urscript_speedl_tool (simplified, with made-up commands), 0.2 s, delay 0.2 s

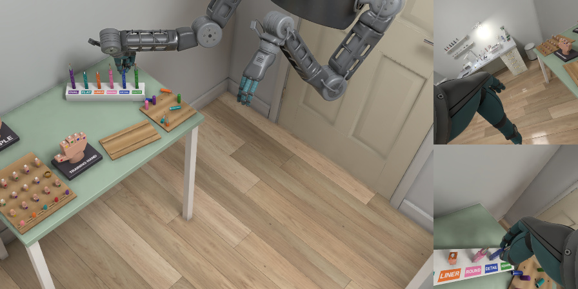R -266 1411 1565, -6 99 -9, 45 11 89, 6, tips 15 37 124, 23 59 125, 6 57 125, -10 43 56. L 190 1164 1232, 0 100 0, 52 0 85, 96, tips 15 12 123, 21 -106 124, 4 -106 125, -13 -107 122. Base. Camera 2301, 5 76 65, 100 -7 0

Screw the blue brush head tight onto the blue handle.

right: speedl(in_tool([0.001, -0.006, -0.004, 0.00, -0.11, -1.00]), a=5)
right: rq_move(226)
right: set_thumb([0.000, -0.027, 0.000])
right: set_index([-0.002, 0.025, 0.000])
right: set_middle([0.000, 0.021, 0.000])
right: set_ring([0.000, 0.000, 0.000])
left: speedl(in_tool([0.000, 0.000, 0.000, 0.00, 0.00, 0.00]), a=5)
left: rq_move(0)
left: set_thumb([0.000, 0.000, 0.000])
left: set_index([0.000, 0.000, 0.000])
left: set_middle([0.000, 0.000, 0.000])
left: set_ring([0.000, 0.000, 0.000])
set_base([0.000, 0.000, 0.00])
